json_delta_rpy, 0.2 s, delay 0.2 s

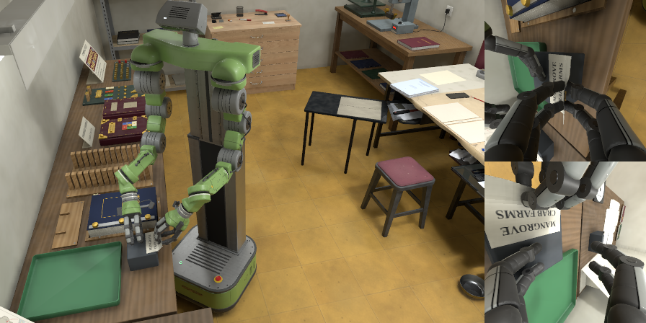R 572 52 108, 56 51 -65, 49 43 76, 75, tips 18 -43 147, 18 48 147, -18 48 147, -18 -44 147. L 502 112 80, 45 -49 -75, -50 55 -66, 0, tips 18 3 145, 18 -7 146, -18 -6 145, -18 3 146. Base. Camera 1285 895 1208, -72 -38 -58, -46 89 -1

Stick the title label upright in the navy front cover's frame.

{"right": {"grip": 0.73, "thumb": {"thumb_x": 1.0, "thumb_y": -1.4, "thumb_z": 0.0}, "ring": {"ring_x": 0.0, "ring_y": -1.1, "ring_z": 0.0}}, "left": {"position": {"x": 0.1, "y": 1.2, "z": 5.2}, "rotation": {"roll": 0.3, "pitch": 0.3, "yaw": 0.0}}}
